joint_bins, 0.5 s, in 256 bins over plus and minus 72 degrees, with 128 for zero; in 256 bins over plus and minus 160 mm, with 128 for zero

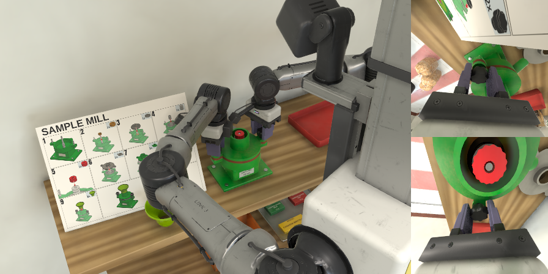R joints 83 51 -89 107 85 -87 -32, 505 -256 131, 0 0 -100, 100 -4 0, 31. L joints 84 -3 -88 66 83 -90 97, 555 -109 131, 0 0 -100, 47 -88 0, 31. Torso joints 342. Base. Camera -194 603 1026, 57 -52 -64, -70 -72 -5

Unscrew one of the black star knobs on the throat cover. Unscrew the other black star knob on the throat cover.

128 128 128 129 127 128 128 126 128 128 128 128 128 128 128 125 128 128 128 128
